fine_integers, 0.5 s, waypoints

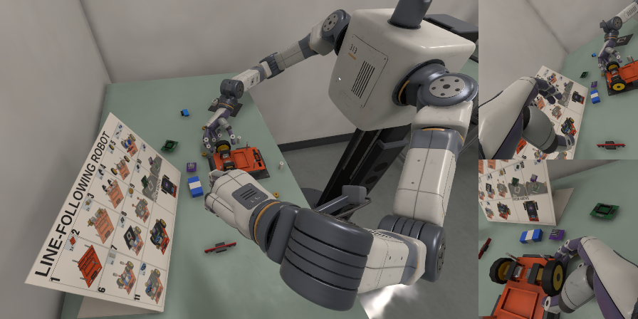R 527 -69 53, -14 81 -57, 97 -1 -26, 69, tips 14 4 124, 24 88 125, 6 89 125, -10 42 60, -22 41 55. L 586 330 288, 13 -31 -94, -36 87 -34, 65, tips 15 -7 124, 24 -87 125, 6 -87 125, -10 -40 66, -21 -39 59. Base. Camera 646 549 657, -20 -65 -73, -97 25 4
52661,-6898,5274,-16935,-14638,-6070,6937,1436,376,12416,2402,8756,12525,614,8869,12533,-1013,4200,6020,-2193,4093,5459,58630,33010,28771,-5861,29715,-5192,6451,1481,-707,12388,2421,-8652,12506,611,-8664,12515,-966,-4047,6578,-2112,-3930,5939,0,0,0

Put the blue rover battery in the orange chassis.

52607,-9329,9367,-16937,-14637,-6073,6515,1458,597,12406,2383,8658,12530,614,8701,12535,-1010,4027,6577,-2077,3893,5890,58623,33020,28788,-5861,29716,-5192,6464,1510,-648,12364,2400,-8698,12560,639,-8716,12518,-970,-4054,6542,-2084,-3932,5939,0,5,2
